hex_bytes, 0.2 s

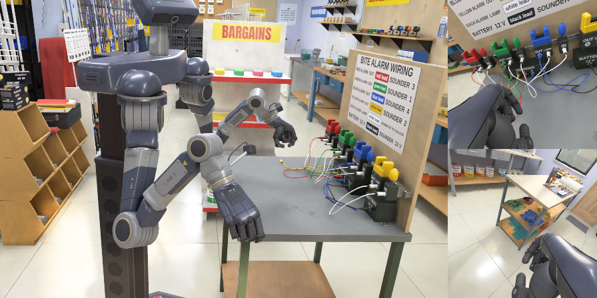R 85 478 741, 23 97 13, 48 0 -87, 8, tips 17 30 106, 18 63 108, 7 44 74, -10 40 66, -21 39 60. L 273 479 1399, 13 97 -22, -87 0 -49, 8, tips 17 -30 106, 18 -64 108, 6 -44 74, -10 -40 66, -21 -39 59. Base. Camera 661, 2 33 94, 100 -5 0

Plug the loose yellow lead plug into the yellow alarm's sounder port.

8067FD800800800800E978008008008008008008008008008008008008008008007FD7FB802800800800E9B8008008008008008008008008008008008008008008007D28B996B
